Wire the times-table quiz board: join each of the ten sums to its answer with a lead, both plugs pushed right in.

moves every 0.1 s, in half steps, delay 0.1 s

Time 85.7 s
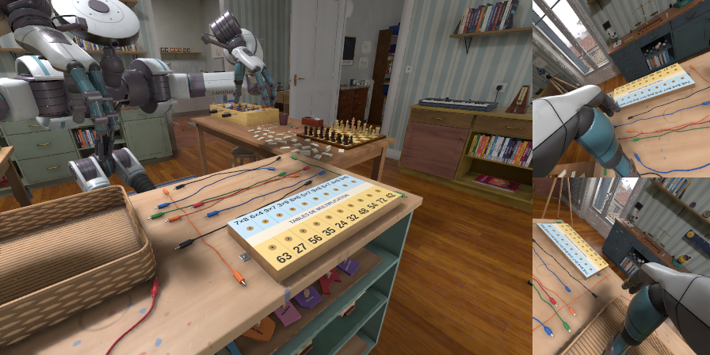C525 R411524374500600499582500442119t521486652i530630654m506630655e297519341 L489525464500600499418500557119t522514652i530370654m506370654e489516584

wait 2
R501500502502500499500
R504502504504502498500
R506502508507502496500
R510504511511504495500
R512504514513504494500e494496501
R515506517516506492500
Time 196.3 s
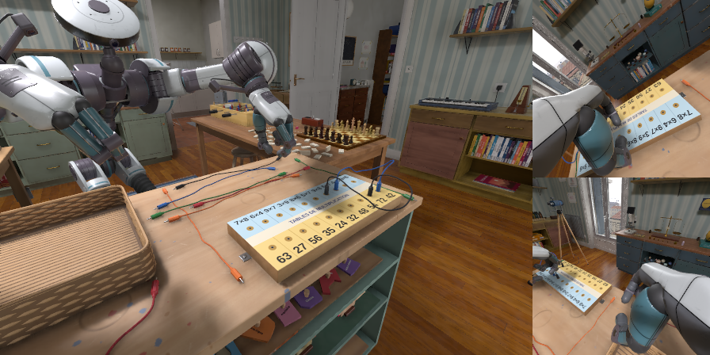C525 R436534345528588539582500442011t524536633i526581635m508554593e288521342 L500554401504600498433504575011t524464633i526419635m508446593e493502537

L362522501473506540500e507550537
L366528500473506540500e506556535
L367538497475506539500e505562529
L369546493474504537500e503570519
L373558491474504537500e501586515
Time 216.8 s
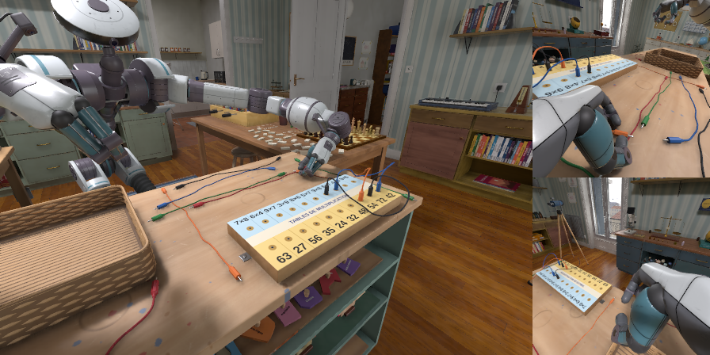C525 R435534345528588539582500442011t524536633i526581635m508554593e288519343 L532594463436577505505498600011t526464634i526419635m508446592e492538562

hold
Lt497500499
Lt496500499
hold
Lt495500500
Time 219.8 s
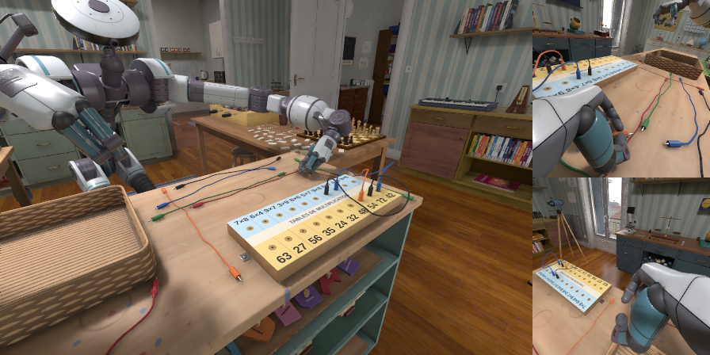C525 R436535345528588539582500442011t524536633i526581635m508554593e288520343 L533589461436577505505498600000t525459634i527433636m509446580e493535561

L520396477498500474500t500494497i501505497e504442509
L523378475496498460500m500499499e504430522
L526362471493498450500e500418531
L528362471494496447500e499420525
L532364471494496447500e497422517
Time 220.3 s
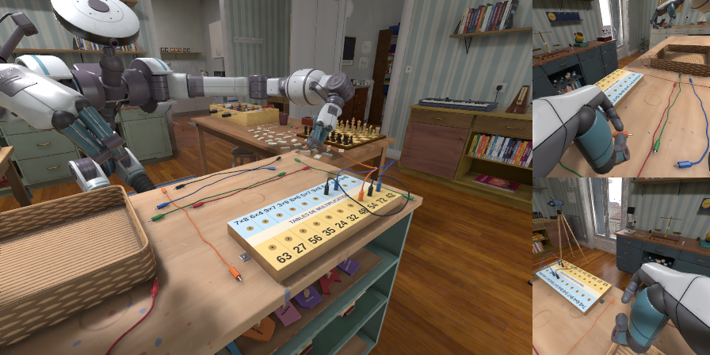C525 R436534345528588539582500442011t524536633i526581635m508554593e288519343 L541560455465594501503500600000t524459634i527433636m509444578e493518566

L536368469495496449500e496428506
L545374464495496449500e496428493
Re500508500 L553382458497496448500
L567394451497496448500t501492497i501506496
L579412443497496448500i501507496
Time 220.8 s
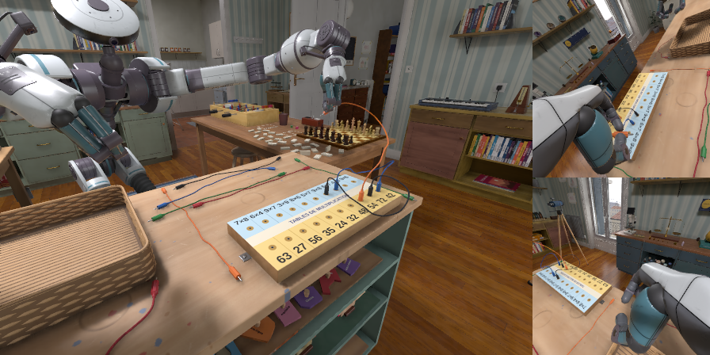C525 R435535345528588539582500442011t524536633i526581635m508554593e288520343 L555529445508600497501503600000t524459634i527433636m509444578e492501562

L592444434497496448500t501490496i502508495e500464442
L597480430497496448500t501490495i502510494e503482438
L577542439498494445500t501489495e505512475
L546600453498494445500e504536513
L514630471497494448500e504544540
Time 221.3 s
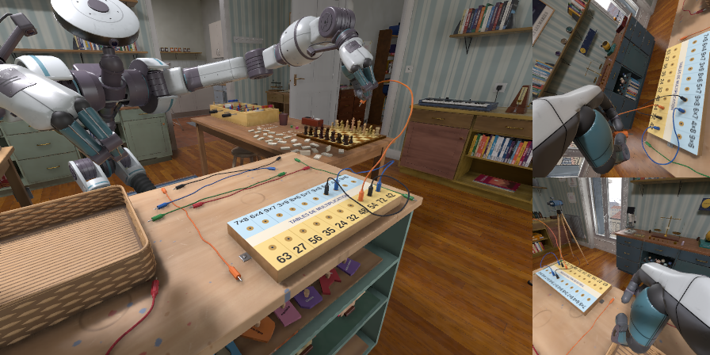C525 R435535345528588539582500442011t524536633i526581635m508554593e288521342 L576529430550587497498505600000t524458634i527432636m509444578e493499553

L496624484497496453500e502536544
L485624492497496459500e501538538
L481630489497498468500
L483636488497498477500
L488630495500498487500
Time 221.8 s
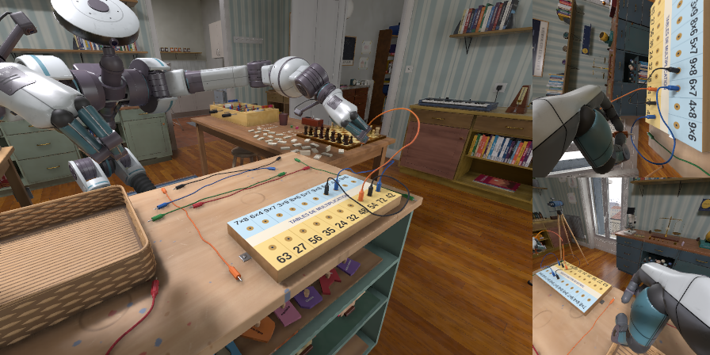C525 R435534345528588539582500442011t524536633i526581635m508554593e288520343 L574559427575567498496508600000t524458634i527432636m509444578e494511559

L494606496e501558497
L497576499e500538496
L497556499t501492496i501508496e499528498
L498532501t501494497i501505497e500518500
hold
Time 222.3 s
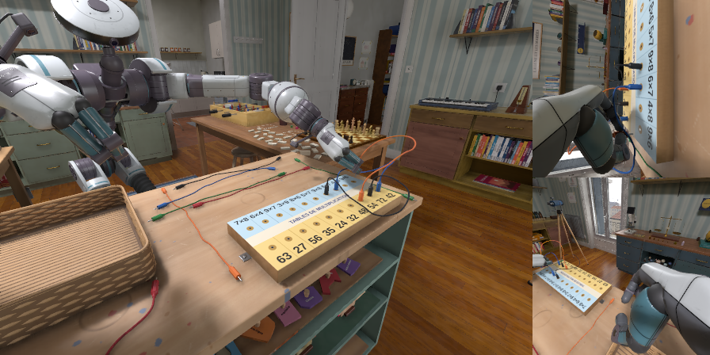C525 R436535345528588539582500442011t524536633i526581635m508554593e288521343 L573577426576565498496507600000t525458634i527432636m509444578e494522558

Lt500494497i501506497
L500498500
hold
hold
hold
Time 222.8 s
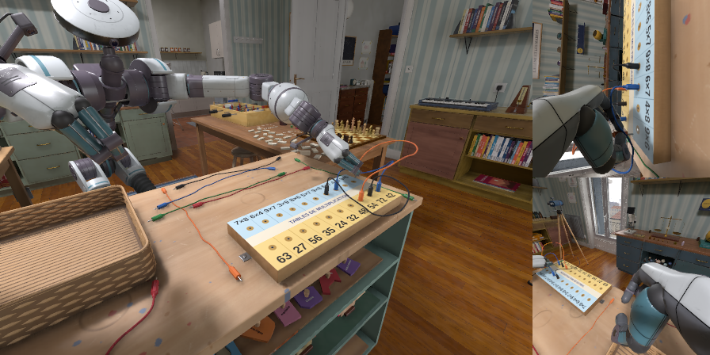C525 R436534345528588539582500442011t524536633i526581635m508554593e288521342 L573577426576565498496507600000t524458634i527432636m509444578e494522558

hold
hold
hold
L497502499496500500500
L495504498490500498500
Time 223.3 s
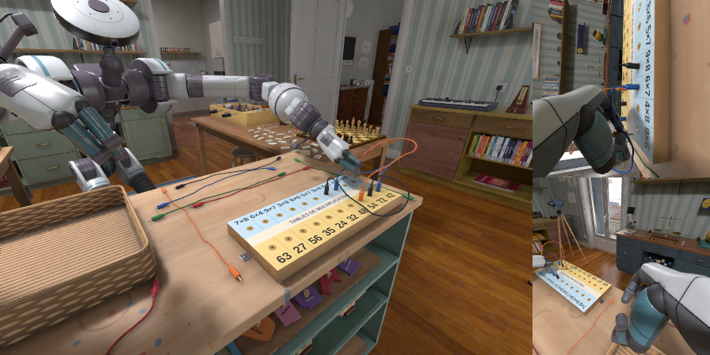C525 R436534345528588539582500442011t524536633i526581635m508554593e288521342 L573577426576565498496508600000t524458634i527432636m509444578e494522559

L491508500487500500500
L491508500487500500500
L494508501490500498500
L497510499
L497510499
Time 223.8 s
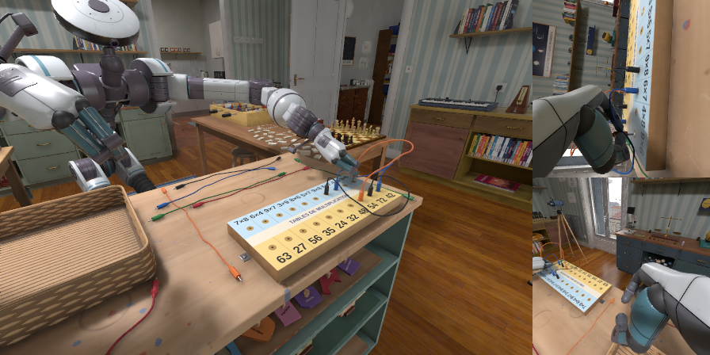C525 R436534345528588539582500442011t524536633i526581635m508554593e288521342 L572579426577564492496517598000t524458634i527432636m509444578e493528562

L496508500
L494506501
hold
hold
hold
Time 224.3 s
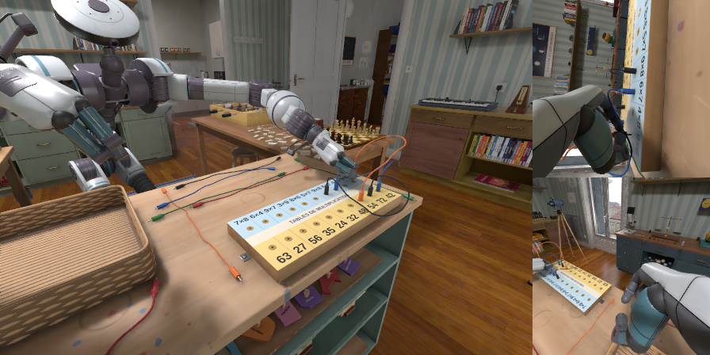C525 R436534345528588539582500442011t524536633i526581635m508554593e288521342 L571580426577563492496517598000t524458634i527432637m509444578e493529562

hold
hold
hold
hold
hold
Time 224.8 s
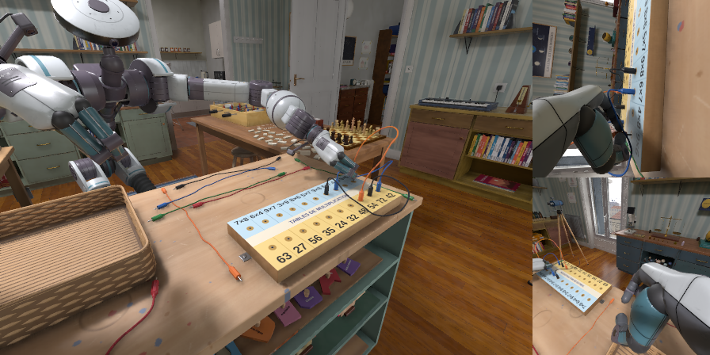C525 R436534345528588539582500442011t524536633i526581635m508554593e288521342 L571580426577564492496517598000t524458634i527432637m509444578e493529562

hold
hold
hold
hold
hold
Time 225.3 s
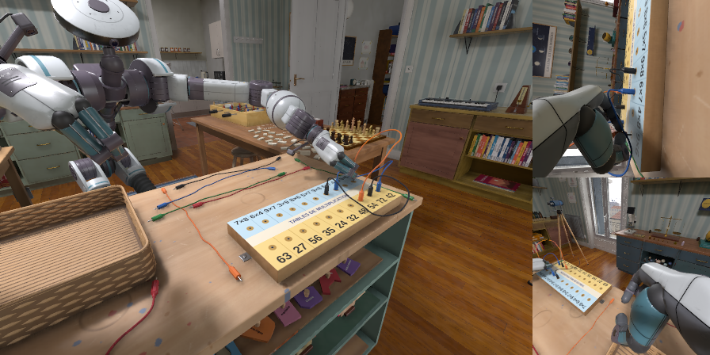C525 R436534345528588539582500442011t524536633i526581635m508554593e288521342 L571580426577563492496517598000t524458634i527432637m509444578e493529562

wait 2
L498506501
L498510501
L498514501t501493497i501507496
L500514500i502508496
L500512500t502491497i502509495
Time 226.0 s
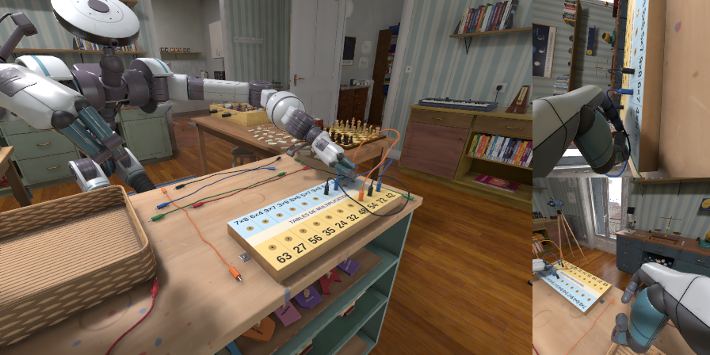C525 R435534345528588539582500442011t524536633i526581635m508554593e288521342 L570582426577563492496517598000t523458633i527432637m509444578e493530562

L500508500t502490496
Li502510494
Lt502488495i502511493
hold
hold
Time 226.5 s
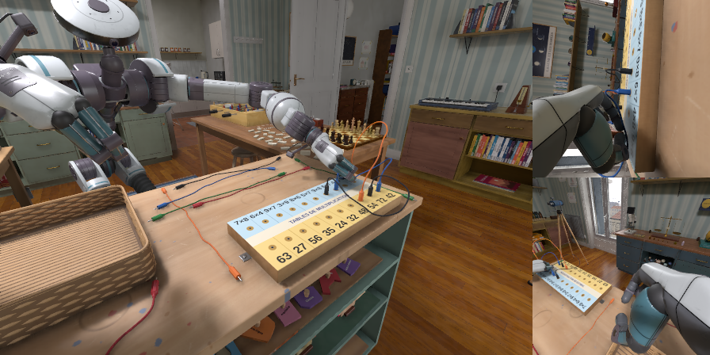C525 R436534345528588539582500442011t524536633i526581635m508554593e288521342 L570583426577563492496517598000t523458634i529432637m509444578e493531562

hold
hold
hold
hold
L500502500t502490495i501511494m500500501
L502498499t502494497i500504496m500501506
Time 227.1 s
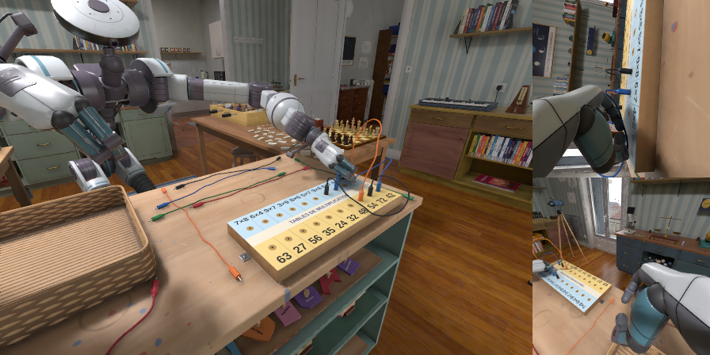C525 R436534345528588539582500442011t524536633i526581635m508554593e288521342 L570583426577563492496517598000t523458634i528432637m509444578e493531562

L509490500t501500499i499495498m500502510
L516482501t501502500i499492499m500503511
L521476501t501503500i499491500m499501509
L521476501i499494500
Lt500501500i499498500m500499503
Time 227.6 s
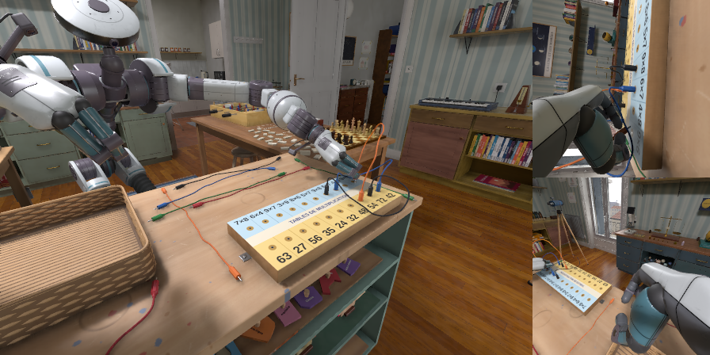C525 R436534345528588539582500442011t524536633i526581635m508554593e288521342 L573579426577563492496517598003t524459633i527424635m508447591e493528562

L504494500
Li500501500
hold
hold
hold
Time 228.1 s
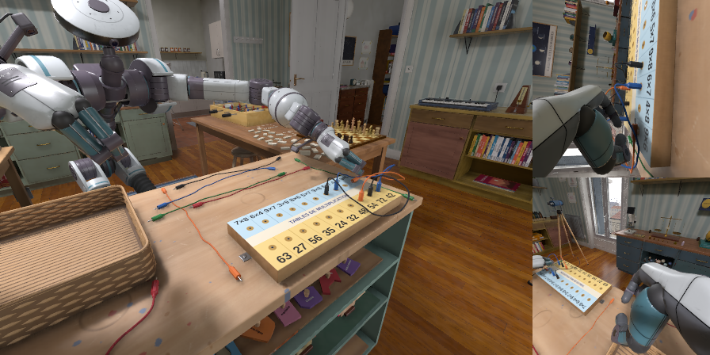C525 R436534345528588539582500442011t524536633i526581635m508554593e288521342 L574578426577563492496517598005t524460633i526423635m509446593e493527561

hold
hold
Lt500498500i500502500
L500502500t500495500i501505500
hold
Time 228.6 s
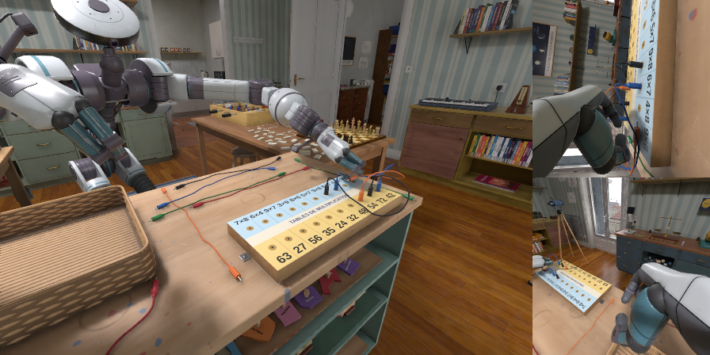C525 R436534345528588539582500442011t524536633i526581635m508554593e288521342 L574578426577563492496517598003t524459633i526424635m509446593e493527561

Lt500496500i501505500
Lt500497500i500505500
Lt500497500i500505500
Lt500496500i500505500
Lt500496500
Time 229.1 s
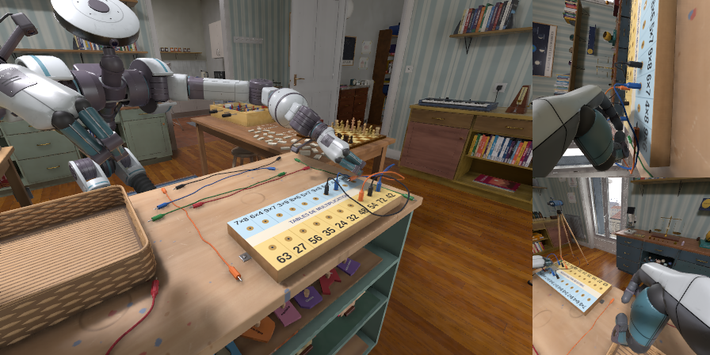C525 R436534345528588539582500442011t524536633i526581635m508554593e288521342 L574578426577563492496517598000t524453634i527432635m509446593e493528561

Lt500496500
Lt500498499i500503499m500500499
L500502500t500498498m500501496
L500504500
L500506500m500500496
L502508499m500500497e501496497
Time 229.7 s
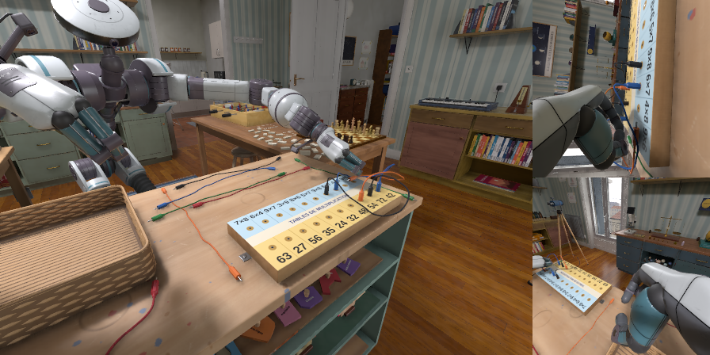C525 R436534345528588539582500442011t524536633i526581635m508554593e288521342 L574578426577563492496517598000t524451633i528435636m509447590e493528561

L502510499m500499497
L502510499m500499497
L500510500
L501506502
hold
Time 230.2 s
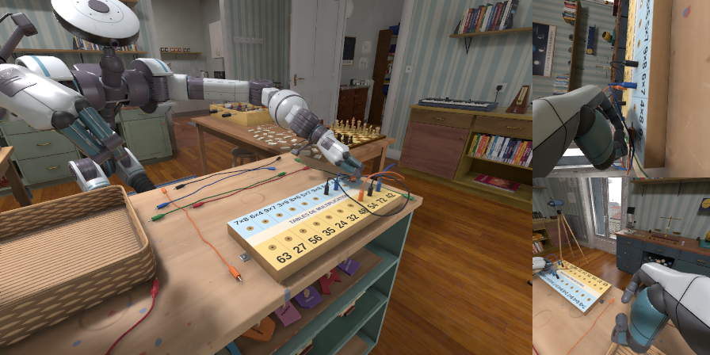C525 R436534345528588539582500442011t524536633i526581635m508554593e288521342 L575581426577564492496517598000t524451633i528435636m509445585e493528561

hold
Lt500499499
hold
L498490501t500500499i500499499m500500501
L497472504t500506500i499493500m500500503
L495448507t500512502i498486500m500500506
L492430511t500512501i498486500m500500506
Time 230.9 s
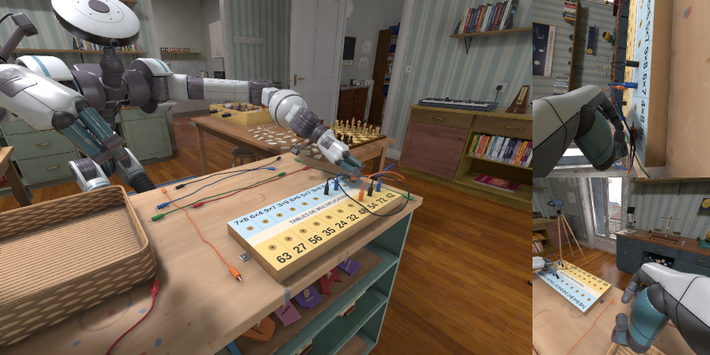C525 R436535345528588539582500442011t524536633i526581635m508554593e288521342 L574577427577563492496517598000t524454633i527431635m509445587e493526562

L492428511500498513500t500508500i499490500m500501504
L497434513501490533500m500500502e501420493
L499444512502484548500i500499500e501418479
L499450512501480555500e500436473
L495460513498480559500
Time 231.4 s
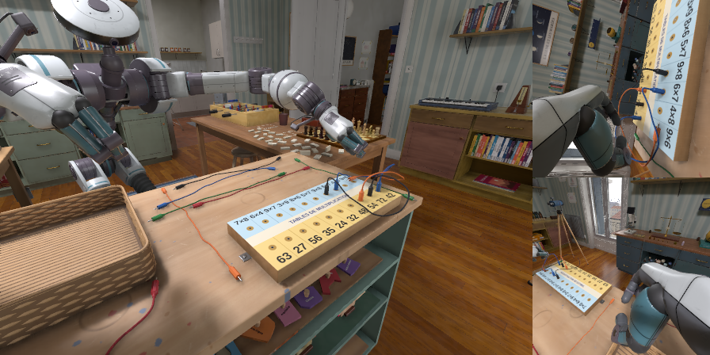C525 R436534345528588539582500442011t524536633i526581635m508554593e288520343 L573562430561579497485515598011t524464633i526419635m509446593e494510561

L497460517494480561500
L496468524492480560500
L496472529488478557500
L496488533485476556500
L498506537483476555500
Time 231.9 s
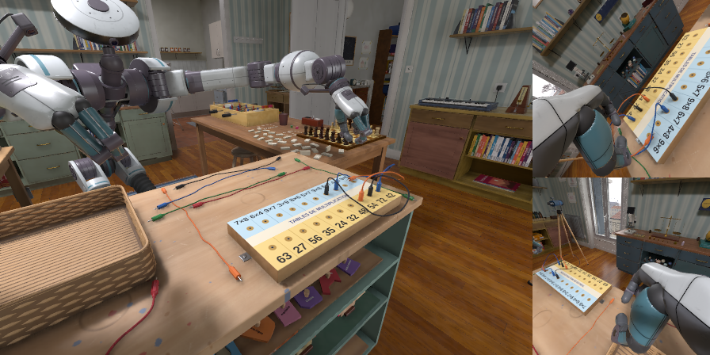C525 R436535345528588539582500442011t524536633i526581635m508554593e288520343 L570554435516599498462508592011t524464633i526419635m509446593e494508558

L501526533480476554500
L503536525479476553500e500536509
L505542515477474552500e502540504
L504542509473474549500e500546509
L504544504470474548500
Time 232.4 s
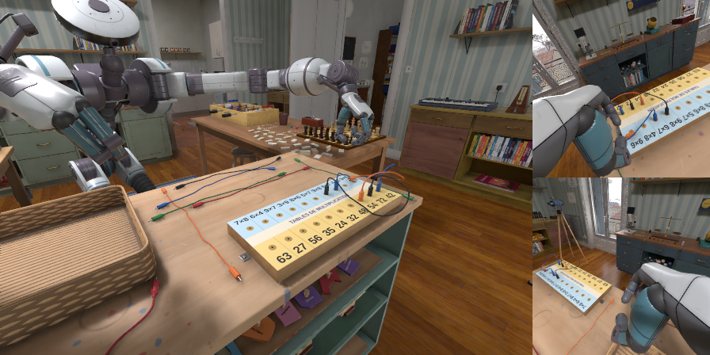C525 R436535345528588539582500442011t524536633i526581635m508554593e288521342 L568561441473594478441502581011t524464633i526419635m509446593e494518560

L504546504469474546500
L506556499475478535500
L506568495487488518500
L506568490495496507500
L505558491e498524483
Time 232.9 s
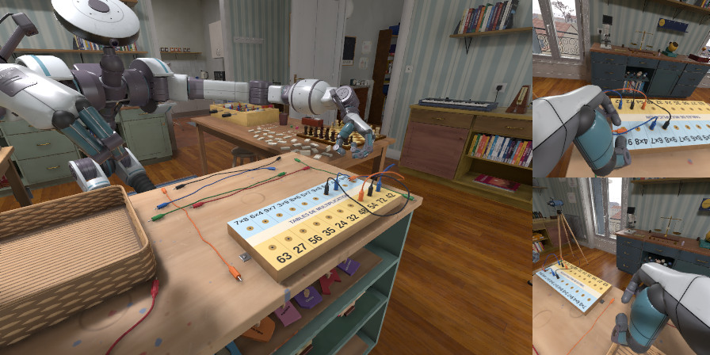C525 R436534345528588539582500442011t524536633i526581635m508554593e288521343 L569574440454577456429497570011t524464633i526419635m509446593e493532560

L504538494
hold
L500504500
hold
hold
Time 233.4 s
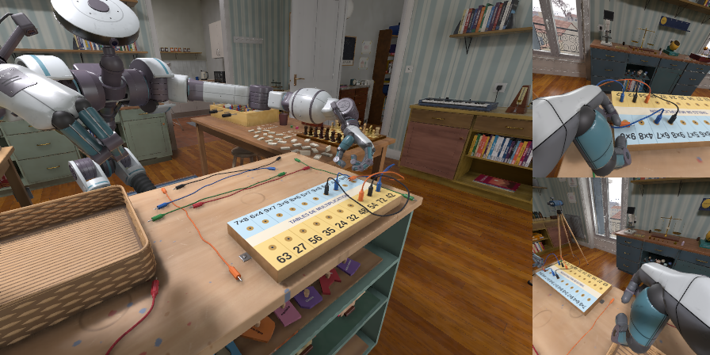C525 R436534345528588539582500442011t524536633i526581635m508554593e288520343 L569581439453576455429497570011t524464633i526419635m509446593e493533558

L500494482500490500500
L500486464500480500500
L499478449499472498500
L499476445501470497500
L498482438502468499500
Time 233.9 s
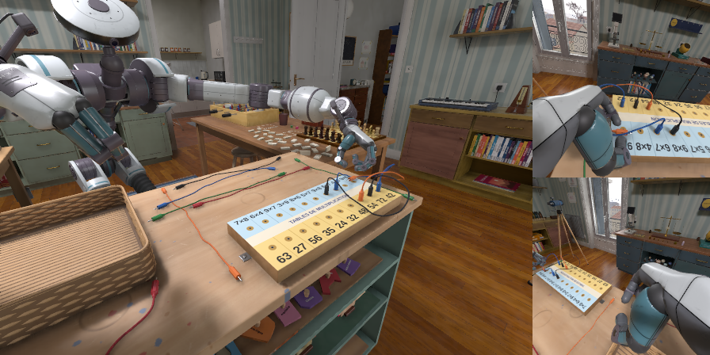C525 R436534345528588539582500442011t524536633i526581635m508554593e288520343 L570578431460576449420497559011t524464633i526419635m509446593e494529558

L498494436500466500500e505454482
L498518445500466500500
L498536461502470499500
L498548479502480499500
L499546494
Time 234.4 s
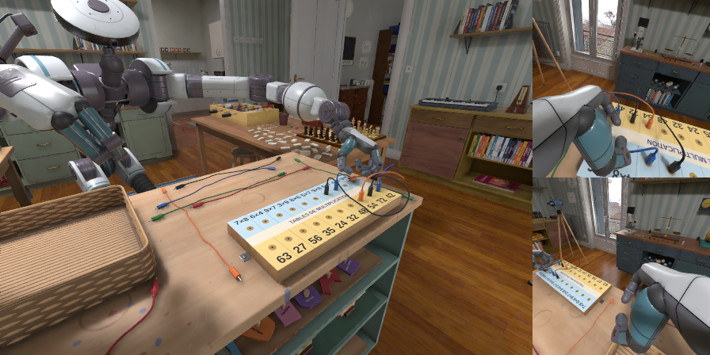C525 R436535345528588539582500442011t524536633i526581635m508554593e288521342 L570580418474577441407497536011t524464633i526419635m509446593e495521553

L494536510499502498500
L487520518500508500500
L484506521500520500500
L485502519500532500500e495536509
L489502519498540501500
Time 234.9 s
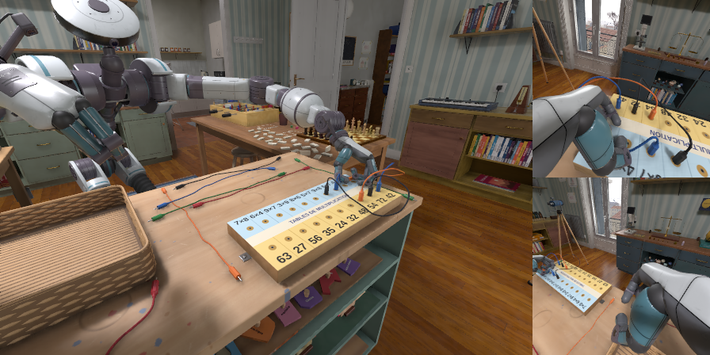C525 R435534345528588539582500442011t524536633i526581635m508554593e288521342 L567586421471577443410497543011t525464633i526419635m509446593e494527556

L495500518498540501500t499499500
L504500518498538501500
L513500518498534501500t499500500
L521500519498522501500
L522502518
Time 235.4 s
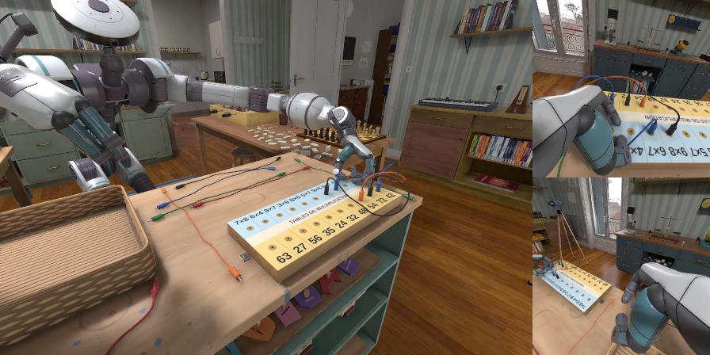C525 R436534345528588539582500442011t524536633i526581635m508554593e288521342 L567586426455576454427497568010t525463633i526419635m509446593e493536548

L522500518500502500500
L519502515
L513502509t498501500
hold
hold
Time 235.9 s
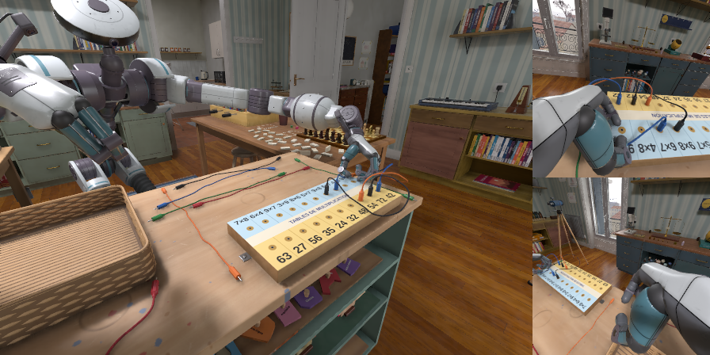C525 R436534345528588539582500442011t524536633i526581635m508554593e288521343 L571587429454576455428497570011t525464633i526419635m509446593e493537546

hold
hold
hold
L495500498
L489500496t498501501
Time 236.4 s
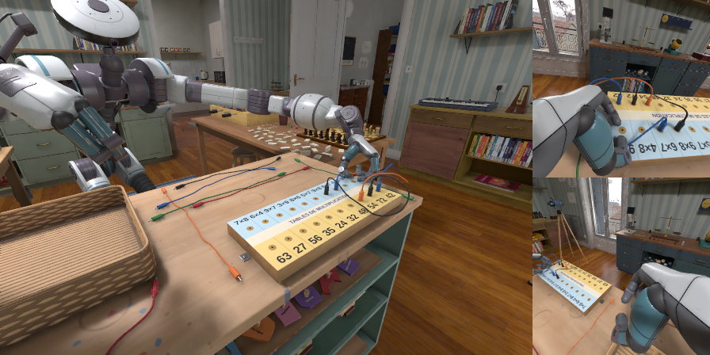C525 R436534345528588539582500442011t524536633i526581635m508554593e288521342 L571587429454576455428497570011t525464633i526419635m509446593e493537547

L485502496
L485502496
L484502499e500492518
L483502502t499502501
L483502506
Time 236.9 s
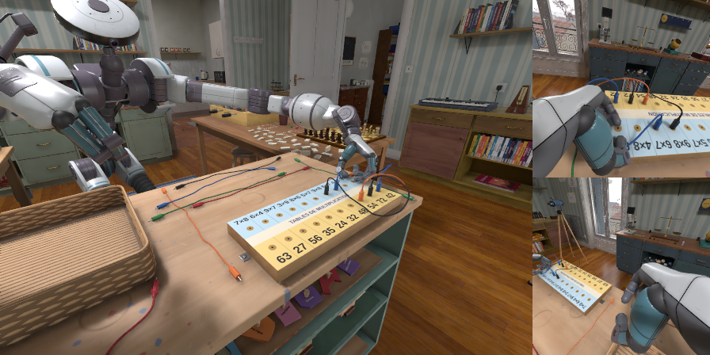C525 R436534345528588539582500442011t524536633i526581635m508554593e288520343 L568586429454577455428497570010t523463633i526419635m509446593e493535551

L485502505
L490502503
hold
Lt500503501
hold
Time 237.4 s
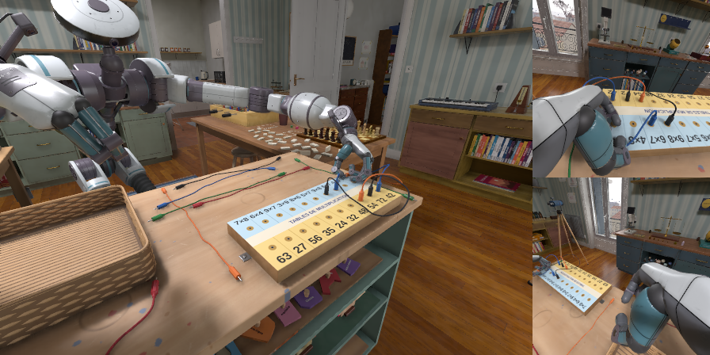C525 R436534345528588539582500442011t524536633i526581635m508554593e288521343 L566586430454577455428497570011t523463633i526419635m509446593e493535553

hold
hold
hold
hold
hold
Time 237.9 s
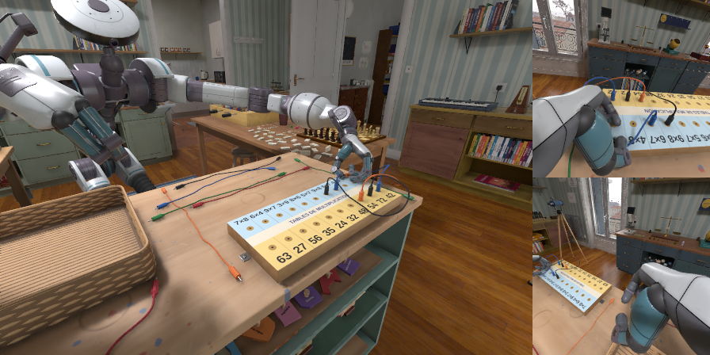C525 R436534345528588539582500442011t524536633i526581635m508554593e288521343 L565586430454576455428497570012t524465633i526419635m509446593e493535553

L497502499
L493502499500506500500t500501500
L488502499500512500500
L486500498500516500500
L487500500500516500500
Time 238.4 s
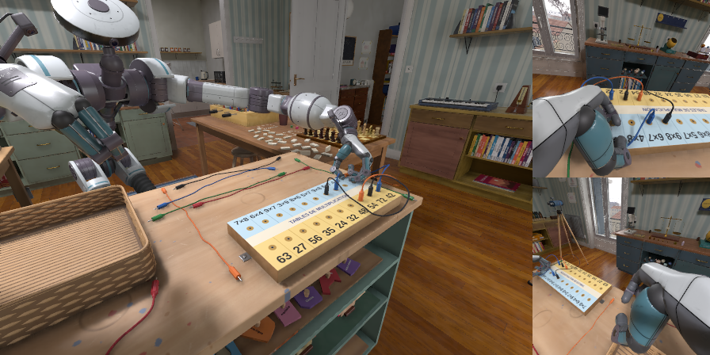C525 R436534345528588539582500442011t524536633i526581635m508554593e288521342 L564587430451577458432497573011t524464633i526419635m509446593e493536551

L487500504498518501500
L490500507498518501500
L494500505t500499500
L498500501500504500500
hold
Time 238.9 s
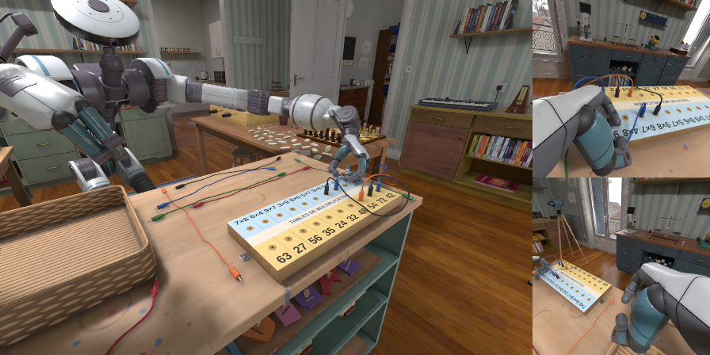C525 R436535345528588539582500442011t524536633i526581635m508554593e288521342 L561587431446576464441497581012t524465633i526419635m509446593e493538548

L500498500
hold
hold
hold
hold
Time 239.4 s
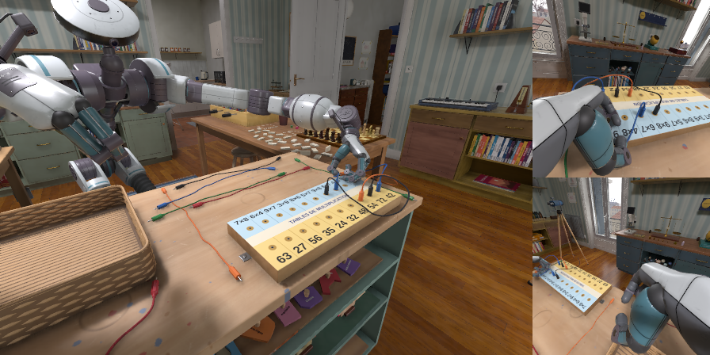C525 R436534345528588539582500442011t524536633i526581635m508554593e288521343 L561586431446576464441498581011t524464633i526419635m509446593e493538548

hold
hold
L509502491
L517500480
L522490473
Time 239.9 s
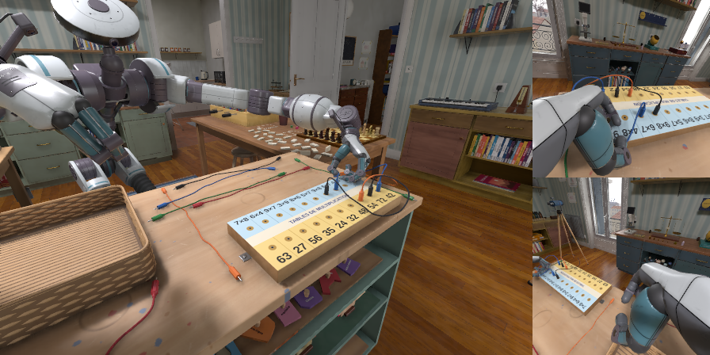C525 R436534345528588539582500442011t524536633i526581635m508554593e288521343 L562587430446576464441498581011t524464633i526419635m509446593e493538545

L522478476
L518468487
L515466499
L521474514
L524486526e502484495
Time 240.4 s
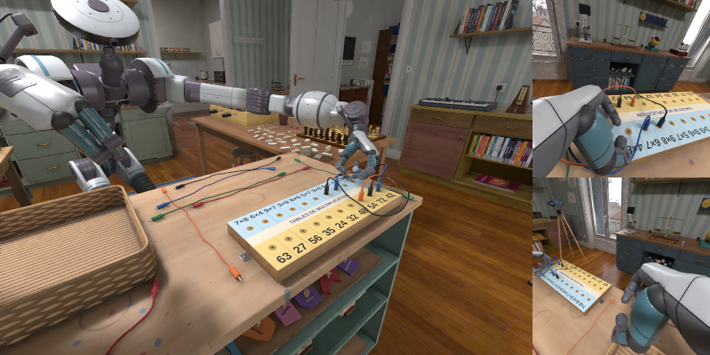C525 R436534345528588539582500442011t524536633i526581635m508554593e288520342 L567580427446576464441498581011t524464633i526419635m509446593e493534537

L528496533
L527496531
L514498520
hold
hold
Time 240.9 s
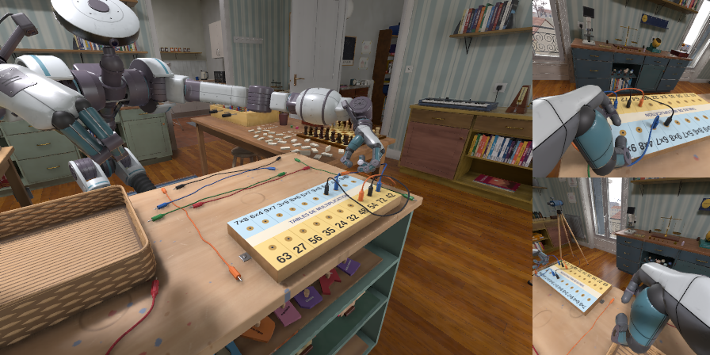C525 R436535345528588539582500442011t524536633i526581635m508554593e288520342 L572579433446576463441498581011t524464633i526419635m509446593e493533536

hold
L492502515502506499500
L484506530502510499500
L482514536499512498500
L487522529499512498500
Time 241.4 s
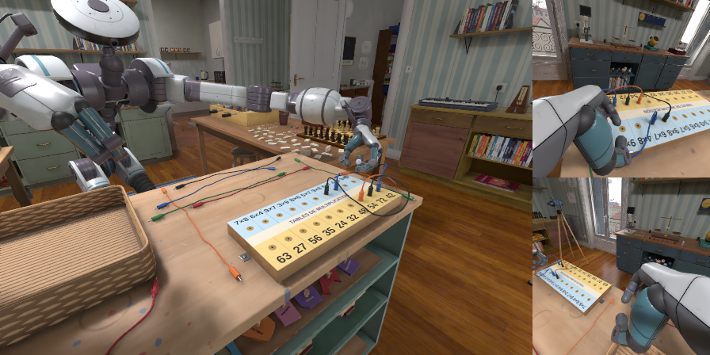C525 R436535345528588539582500442011t524536633i526581635m508554593e288520342 L570580437445577467445497583011t524464633i526419635m509446593e494534541

L491528513500510500500
L497528504
L499524498
L500518500
L498510501
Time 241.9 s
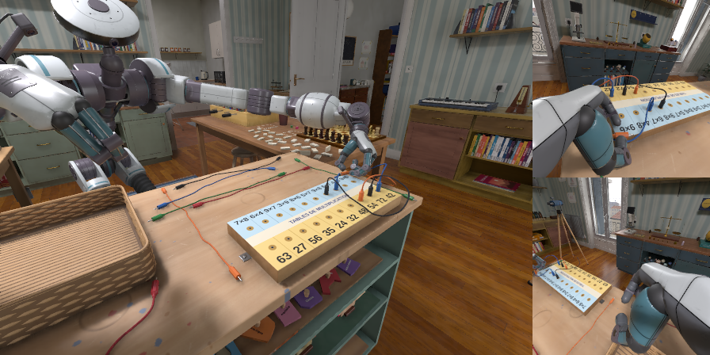C525 R436535345528588539582500442011t524536633i526581635m508554593e288521342 L569586439444577469449498586011t524464633i526419635m509446593e493537539

hold
L500502500
hold
hold
hold
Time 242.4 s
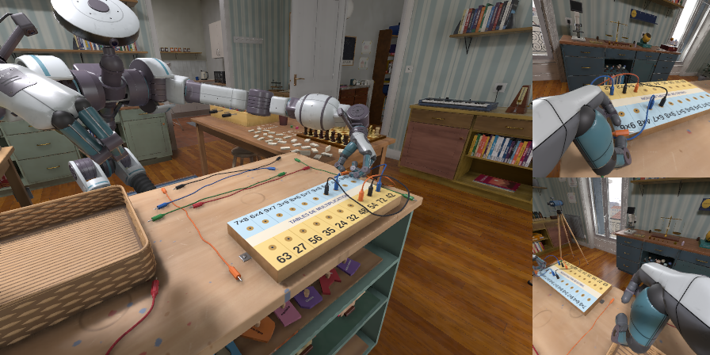C525 R436534345528588539582500442011t524536633i526581635m508554593e288520343 L568587440444577469449498586011t524464633i526419635m509446593e493537539

Lt500498500i500503500
Lt500496500i500504500
Li500504500
Li501504500
Lt500498500i501504501
Lt500498500i501504501
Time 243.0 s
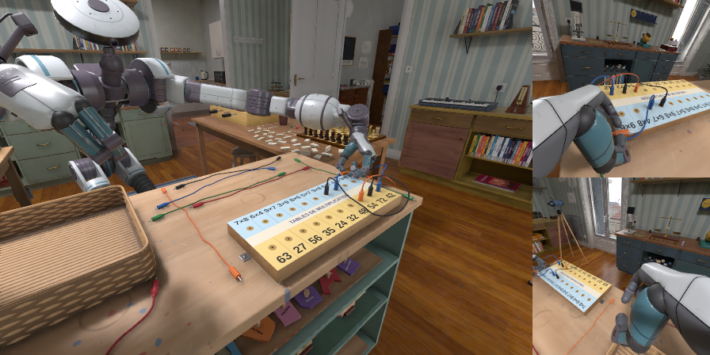C525 R436534345528588539582500442011t524536633i526581635m508554593e288520342 L568587440444577469449498586005t524460633i527424635m509446593e493537539

Lt500497500i500504500
Lt500496500i500505500
Lt500496500i500505500
Lt500495499i501505500
Lt500497498i501502498
